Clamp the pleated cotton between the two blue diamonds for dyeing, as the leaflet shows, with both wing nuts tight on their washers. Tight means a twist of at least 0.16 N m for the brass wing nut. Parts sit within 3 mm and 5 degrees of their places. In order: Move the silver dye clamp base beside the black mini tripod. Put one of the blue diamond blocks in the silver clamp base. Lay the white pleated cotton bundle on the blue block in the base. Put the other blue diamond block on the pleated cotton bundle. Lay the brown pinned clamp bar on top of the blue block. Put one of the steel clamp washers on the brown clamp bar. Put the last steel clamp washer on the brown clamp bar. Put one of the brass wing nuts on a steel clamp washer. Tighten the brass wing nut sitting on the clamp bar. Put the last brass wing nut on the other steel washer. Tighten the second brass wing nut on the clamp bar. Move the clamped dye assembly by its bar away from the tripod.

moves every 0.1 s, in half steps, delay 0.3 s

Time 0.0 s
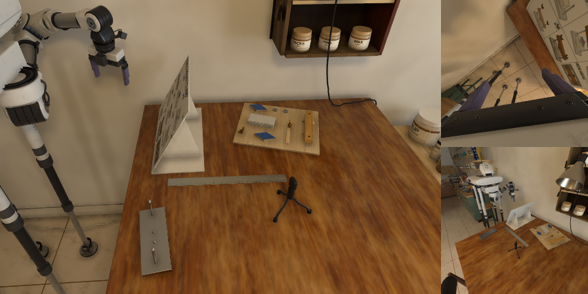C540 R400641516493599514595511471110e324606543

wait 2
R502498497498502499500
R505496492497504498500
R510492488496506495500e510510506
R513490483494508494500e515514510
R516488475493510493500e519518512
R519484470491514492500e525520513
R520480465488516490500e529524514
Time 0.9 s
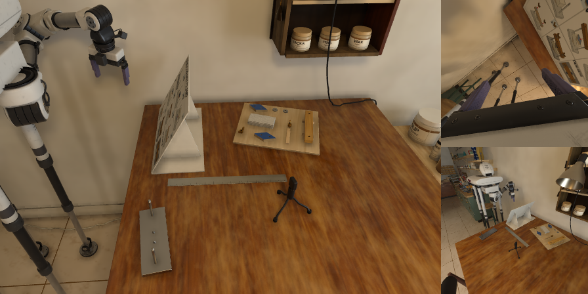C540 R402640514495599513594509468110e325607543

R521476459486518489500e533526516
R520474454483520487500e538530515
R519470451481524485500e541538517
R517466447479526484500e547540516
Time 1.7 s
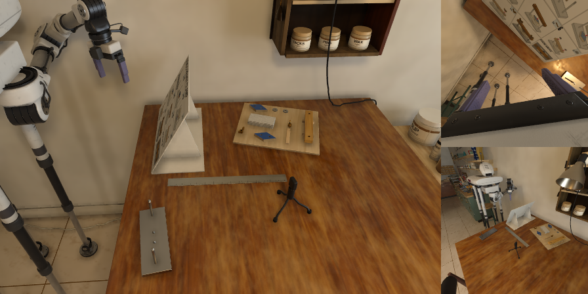C540 R409631498512599493583486446110e338618549

R489450443467536481500e573560501
R481448448465540480500e572566498
R477448454464542482500e581570492
R470446462461542483500e586570484
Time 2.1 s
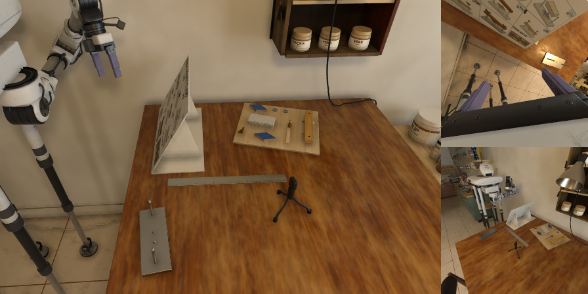C540 R410622486520594471566466434110e351628551

R463450469460544481500e586576476
R457454482457544482500e584580468
R454458494456546484500e585580459
R452464508453548484500e582584450
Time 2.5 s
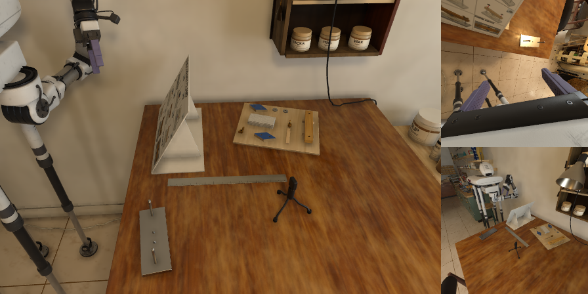C540 R405611476519580443540441430110e367641550

R455468519453548484500e584582439
R458474528454546480500e578580433
R464476534453542473500e577566428
R474470538451536462500e572550427
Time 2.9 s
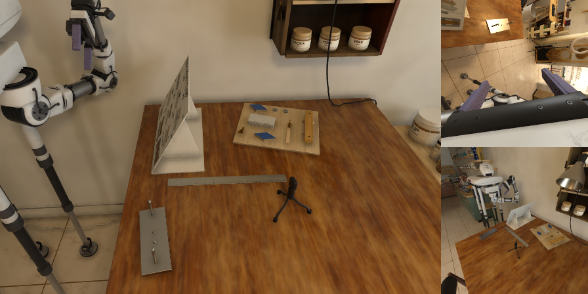C540 R395602475505556417510417445110e383658542

R481462538449530453500e572532427
R486458541447524445500e572518427
R484462547444522439500e573508423
R472472551444526424500e568498422
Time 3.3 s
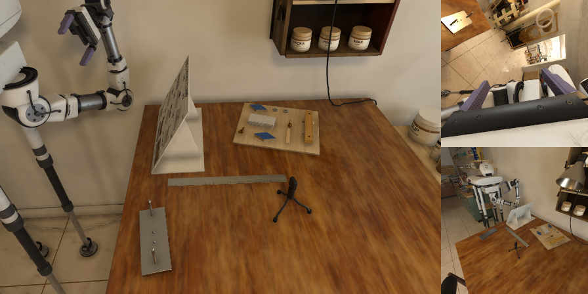C540 R388596482487527405480405476110e399671528

R456488548449528408500e562486428
R441502541454528397500
R434516536459526393500
R434526536457526392500e544464452
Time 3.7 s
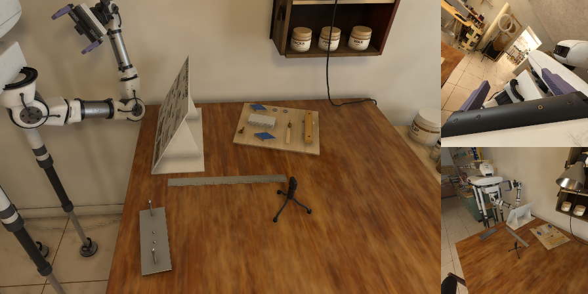C540 R384589492475497403440422518110e413673513

R440536538454528393500e539462454
R448544541451528395500e538460451
R455552540445530396500e536460447
R464560541441532399500e533462445
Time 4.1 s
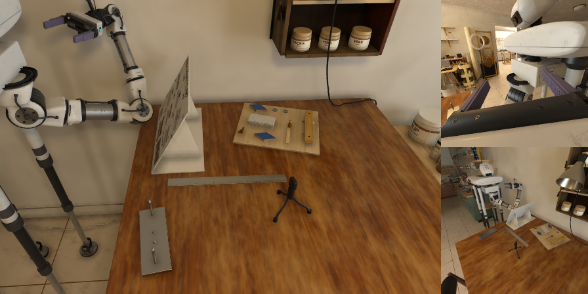C540 R372592500453493412413490547110e423668501

R474566541437532401500e530458446
R484574540435534404500e528460442
R494580539431538407500e525460438
R508586536429544407500e523460430
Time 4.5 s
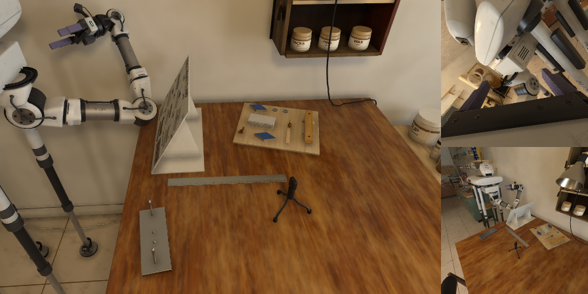C540 R363603509434502425444566550110e430660491

R526596533428554409500e522458412
R550602529433566415500e519452391
R574598526448574425500e512450377
R592588516463576436500e502454371
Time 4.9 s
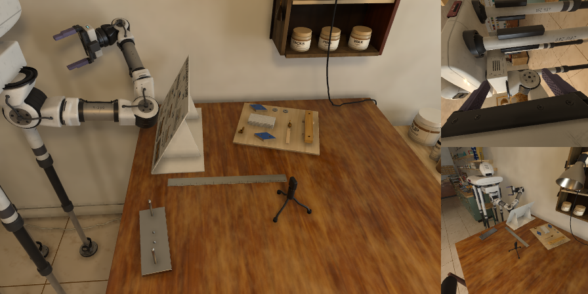C540 R362619517422516439510599512110e436653478

R604580507470576443500e491458369
R616578493472574447500
R623572478472572451500e473460379
R628568463470572455500e462460384
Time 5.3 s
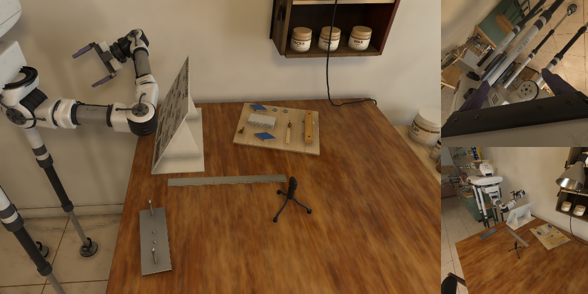C540 R376639521414541470550575457110e438643454

R629564449470572457500e454462386
R628560432469570459500e449462397
R624552417470568462500e443462402
R618550404469568464500e437464408
